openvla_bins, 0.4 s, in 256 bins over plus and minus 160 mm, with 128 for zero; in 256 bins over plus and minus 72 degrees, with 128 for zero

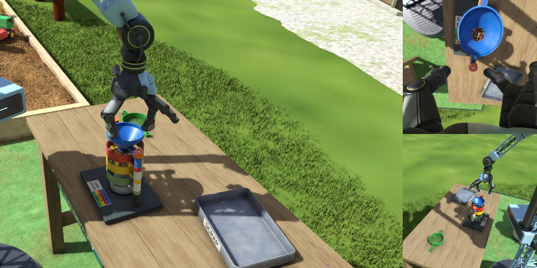R -195 -18 1134, -12 85 52, 80 -23 55, 75, tips 0 -56 176, 30 124 157, 0 42 178, -30 124 157. Base. Camera 1652, 12 -85 -52

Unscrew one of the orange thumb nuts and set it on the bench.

116 116 149 127 136 133 106 128 132 128 128 128 128 128 121 127 128 128 128 128 128 128
